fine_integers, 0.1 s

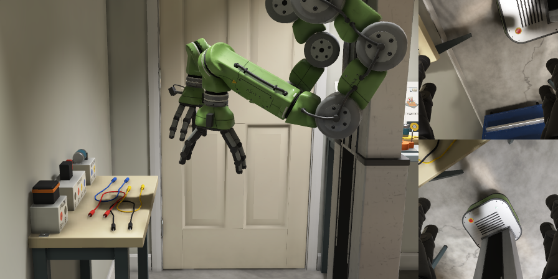R 366 -261 206, 13 4 -99, -48 -87 -9, 126, tips 18 -74 147, 18 74 147, -18 74 147, -18 -74 147. L 307 83 207, 4 -9 -100, -93 35 -7, 126, tips 18 74 147, 18 -74 147, -18 -74 147, -18 74 147. Base. Camera 368 1347 550, -4 -97 -22, -100 4 1
36649,-26091,20645,-29710,7691,-1777,12610,1842,-7382,14668,1842,7364,14674,-1842,7364,14674,-1842,-7363,14674,30668,8300,20675,17715,-25657,1471,12610,1842,7402,14656,1842,-7408,14653,-1842,-7408,14653,-1842,7410,14652,0,0,0

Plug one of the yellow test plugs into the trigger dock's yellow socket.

36584,-26086,20655,-29703,7689,-1803,12610,1843,-7381,14668,1842,7362,14674,-1842,7362,14675,-1842,-7362,14674,30602,8303,20687,17728,-25670,1484,12610,1842,7402,14656,1842,-7410,14652,-1842,-7410,14652,-1842,7410,14652,4358,1,-17
